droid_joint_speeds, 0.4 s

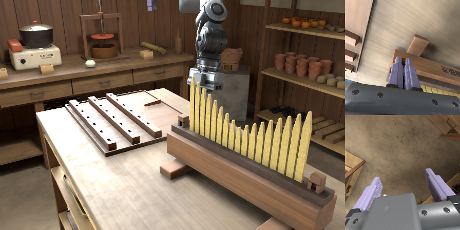R joints -20 121 19 116 -73 24 130, 396 -431 1193, 0 0 -100, 0 -100 0, 94. L joints 57 124 -135 66 -5 32 125, -143 856 1009, 11 23 -97, -90 44 0, 8. Torso joints 693. Base. Camera -280 1746 1376, 22 -89 -39, -97 -24 -1

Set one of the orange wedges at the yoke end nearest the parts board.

[0.00, 0.00, 0.00, 0.00, 0.00, 0.00, 0.00, 0.00, 0.12, -0.12, -0.21, -0.32, 0.13, 0.31, -0.27, 1.00, 0.000, 0.000, 0.000, 0.000]
